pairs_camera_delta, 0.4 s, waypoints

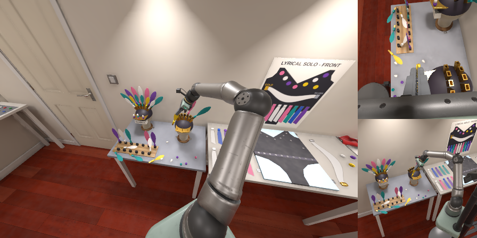R -10 -41 825, -54 58 61, 16 -64 76, 1. Base. Head -27 40. Camera 875, 0 -77 -64

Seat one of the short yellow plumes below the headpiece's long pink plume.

position x=+101 y=-40 z=+15 rotation rx=+0.5 ry=-2.2 rz=+2.5 grip=-1 | base forward=+0 left=+0 turn_left=+0.0
